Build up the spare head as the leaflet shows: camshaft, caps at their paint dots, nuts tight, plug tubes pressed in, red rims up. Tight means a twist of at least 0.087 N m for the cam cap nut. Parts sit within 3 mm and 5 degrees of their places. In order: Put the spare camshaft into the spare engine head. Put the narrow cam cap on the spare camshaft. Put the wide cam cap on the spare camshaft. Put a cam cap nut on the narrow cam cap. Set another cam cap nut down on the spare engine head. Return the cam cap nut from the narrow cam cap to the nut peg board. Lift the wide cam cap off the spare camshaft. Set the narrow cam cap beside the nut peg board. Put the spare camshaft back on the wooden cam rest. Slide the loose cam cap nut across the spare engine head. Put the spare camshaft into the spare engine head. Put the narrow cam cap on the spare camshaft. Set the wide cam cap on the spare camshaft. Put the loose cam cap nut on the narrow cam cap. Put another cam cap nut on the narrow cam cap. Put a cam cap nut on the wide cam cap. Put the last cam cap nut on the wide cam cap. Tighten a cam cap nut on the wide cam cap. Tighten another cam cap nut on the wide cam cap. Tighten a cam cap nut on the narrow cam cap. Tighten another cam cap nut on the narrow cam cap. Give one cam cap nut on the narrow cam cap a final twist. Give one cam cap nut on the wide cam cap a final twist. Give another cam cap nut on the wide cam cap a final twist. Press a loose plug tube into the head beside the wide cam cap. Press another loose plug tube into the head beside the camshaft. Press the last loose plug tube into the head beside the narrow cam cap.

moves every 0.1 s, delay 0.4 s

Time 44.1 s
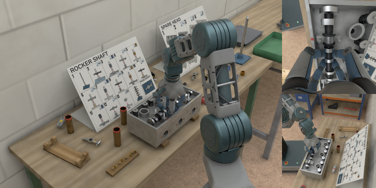C534 R526696512498600510494490599023t500479656i521500656m500521656r479500656e548588451

Rt500495500i505500500m500505500r495500500
Rt500493500i507500500m500507500r493500500
Rt500492501i508500500m500507500r492500500
Rt500496502i505500501r495500501
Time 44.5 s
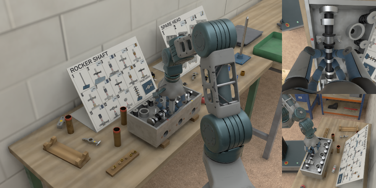C534 R526696512498599510494490599029t500477656i523500657m500524657r476500657e548588451

Rt500498501m500502501
Rt500499501
hold
hold
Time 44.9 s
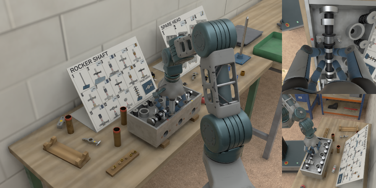C534 R526696512498600510494490599042t500470657i531500657m500531657r469500657e548588451

R500487499
R499474501500501500500t500500501i499500499m500498499r502500499
R495464508502508499500i499500500m500499500r501500500
R490463517504517498500t500501500
R483472525507525497500
R479483531509531497500
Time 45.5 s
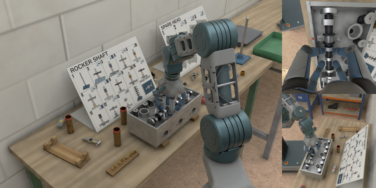C534 R525690512498600510495490599043t500469658i531500657m500531658r469500657e549587448

R478491534511533498500
R478495534513533499500
R478498534514533500500
R477501534515533501500
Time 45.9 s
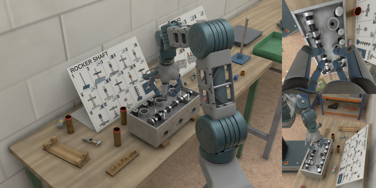C534 R520678521506598518528481594041t500470658i530500657m500530658r469500657e541588448

R478506535516532502500
R478509535517532503500
R479514534518531504500
R479521533519529504500
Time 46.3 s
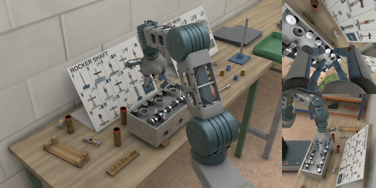C534 R510677536517594530568467565041t500470658i530500657m500530658r469500657e526594455

R483532528517524504500
R487543521513518504500
R497547509508510502500
R503546499
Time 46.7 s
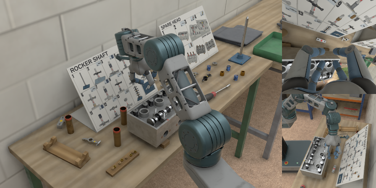C534 R501682550527587542590462520041t500470658i530500657m500530658r469500657e511608463

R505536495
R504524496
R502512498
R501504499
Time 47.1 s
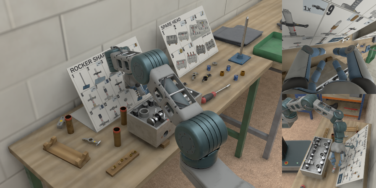C534 R499702555532582547593464499041t500470658i530500657m500530658r469500657e505620467

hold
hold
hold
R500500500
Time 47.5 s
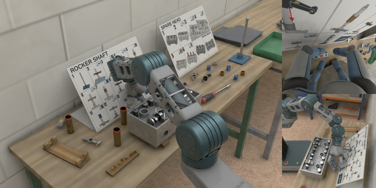C534 R500707554532582547593464499041t500470658i530500657m500530658r469500657e505621468

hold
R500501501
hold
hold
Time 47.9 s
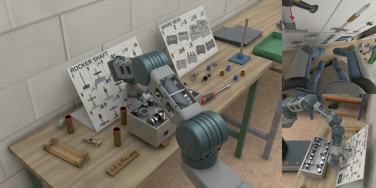C534 R500707554532582547593464500041t500470658i530500657m500530658r469500657e505621468

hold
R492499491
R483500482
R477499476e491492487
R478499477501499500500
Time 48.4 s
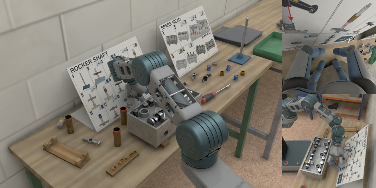C534 R500707554532582547593464500041t500470658i530500657m500530658r469500657e505621468

R483500481
R485500484
R491500490499500500500
R498500497
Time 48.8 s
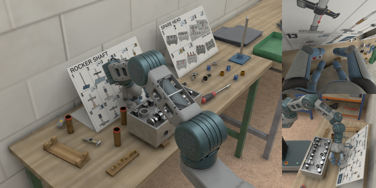C534 R492707545531582548593464500041t500470658i530500657m500530658r469500657e501618463

hold
hold
R502508498
R505515496
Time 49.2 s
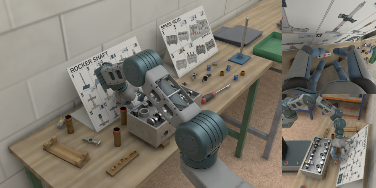C534 R488707541531582548593464501041t500470658i530500657m500530658r469500657e499617460

R506517497
R503515498
R501514499
R501512499
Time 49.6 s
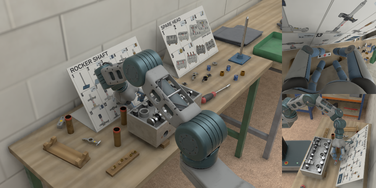C534 R489710540531582548593464500041t500470658i530500657m500530658r469500657e499618461

R500507499
hold
hold
Rt500507500i494500500m500494500r506500500
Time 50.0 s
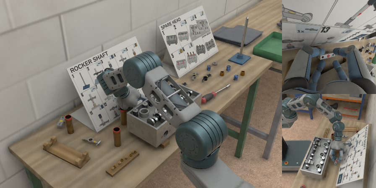C534 R490716540531582548593464500041t500470658i530500657m500530658r469500657e499620462

Rt500513500i488500500m500488500r512500500
Rt500513500i488500500m500487500r512500500
Rt500512500i488500500m500487500r512500500
Rt500504498i497500498m500496498r506500497
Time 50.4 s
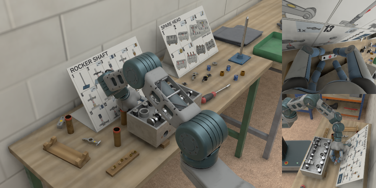C534 R490716540531583547594465501041t500470658i530500657m500530658r470500657e499620462

Rt500509493i491500493m500491493r515500491
Rt500514490i484500489m500485488r524500485
Rt500515491i483500489m500484489r525500485
Ri488500493m500488493
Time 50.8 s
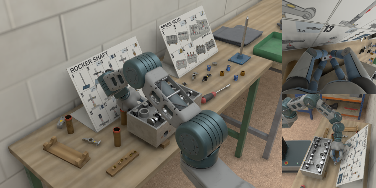C534 R490716540531583547594465501017t500481660i517500658m500516658r477500660e499620462

Ri490500494m500490494r524500487
hold
hold
R498488503
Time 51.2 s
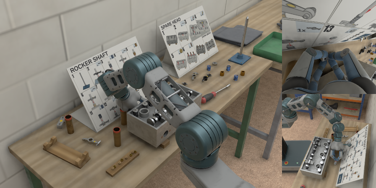C534 R490717540531583547594465501008t500482656i510500652m500510652r478500657e499620462

R495473505
R492456507
R492447506500499500500
R498447499498494500500t500513494r524501486
